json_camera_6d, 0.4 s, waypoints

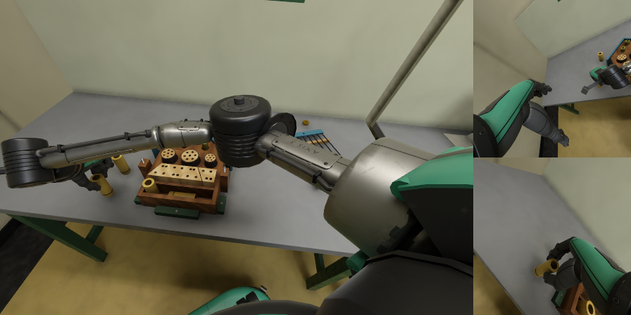R -364 61 499, -4 66 75, -23 -74 63, 23, tips 15 28 124, 23 66 125, 6 66 125, -10 43 56, -22 41 51. L -469 -8 125, -4 67 74, 31 71 -62, 96, tips 15 12 123, 21 -106 124, 4 -106 125, -13 -107 122, -28 -104 102. Base. Head -28 43. Camera 504, 5 -67 -74
{"right": {"position": [-0.364, 0.061, 0.499], "rotation": [-0.971, 0.149, -0.187, -0.235, -0.740, 0.630], "gripper": 0.023, "thumb": [0.015, 0.028, 0.124], "index": [0.023, 0.066, 0.125], "middle": [0.006, 0.066, 0.125], "ring": [-0.010, 0.043, 0.056], "little": [-0.022, 0.041, 0.051]}, "left": {"position": [-0.469, -0.008, 0.125], "rotation": [0.948, -0.206, 0.243, 0.315, 0.715, -0.625], "gripper": 0.096, "thumb": [0.015, 0.012, 0.123], "index": [0.021, -0.106, 0.124], "middle": [0.004, -0.106, 0.125], "ring": [-0.013, -0.107, 0.122], "little": [-0.028, -0.104, 0.102]}, "base": [0.000, 0.000, 0.000], "head": [-0.486, 0.750]}

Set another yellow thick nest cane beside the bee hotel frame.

{"right": {"position": [-0.364, 0.064, 0.502], "rotation": [-0.971, 0.148, -0.189, -0.235, -0.741, 0.629], "gripper": 0.008, "thumb": [0.016, 0.037, 0.122], "index": [0.023, 0.061, 0.124], "middle": [0.006, 0.062, 0.124], "ring": [-0.010, 0.042, 0.058], "little": [-0.021, 0.041, 0.052]}, "left": {"position": [-0.468, -0.008, 0.125], "rotation": [0.948, -0.205, 0.243, 0.315, 0.715, -0.624], "gripper": 0.096, "thumb": [0.015, 0.012, 0.123], "index": [0.021, -0.106, 0.124], "middle": [0.004, -0.106, 0.125], "ring": [-0.013, -0.107, 0.122], "little": [-0.028, -0.104, 0.102]}, "base": [0.000, 0.001, 0.000], "head": [-0.486, 0.750]}
